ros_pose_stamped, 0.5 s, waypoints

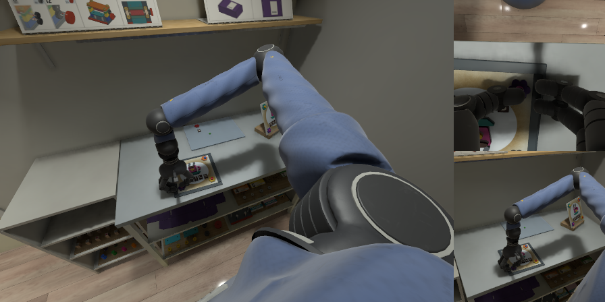R 617 -192 825, 1 4 -100, 37 93 4, 12, tips 0 -18 157, 15 17 160, -15 17 160. Camera 117 -61 1500, 54 -48 -69, -66 -75 0
pose: {position: {x: 0.6175, y: -0.1917, z: 0.8247}, orientation: {x: 0.190, y: 0.982, z: 0.020, w: 0.003}}
gripper: {position: 0.0120}
thumb: {thumb_x: 0.0000, thumb_y: -0.0177, thumb_z: 0.1574}
index: {index_x: 0.0152, index_y: 0.0169, index_z: 0.1598}
middle: {middle_x: -0.0152, middle_y: 0.0168, middle_z: 0.1599}

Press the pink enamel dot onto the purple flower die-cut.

pose: {position: {x: 0.6286, y: -0.2217, z: 0.8756}, orientation: {x: 0.190, y: 0.982, z: 0.015, w: -0.001}}
gripper: {position: 0.0599}
thumb: {thumb_x: 0.0000, thumb_y: -0.0431, thumb_z: 0.1716}
index: {index_x: 0.0152, index_y: 0.0420, index_z: 0.1759}
middle: {middle_x: -0.0152, middle_y: 0.0419, middle_z: 0.1759}
